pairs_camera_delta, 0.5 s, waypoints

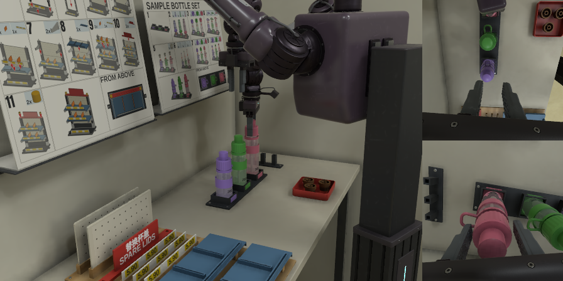R 152 -37 1670, 2 96 28, -23 28 -93, 60. L 85 -174 1466, 2 96 27, 86 12 -49, 28. Base. Camera 632, -3 -96 -28

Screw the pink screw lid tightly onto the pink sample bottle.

R: position x=+1 y=+0 z=-1 rotation rx=+0.0 ry=+0.1 rz=+0.0 grip=-40 | L: position x=+0 y=+0 z=+0 | base forward=+0 left=+0 turn_left=+0.0
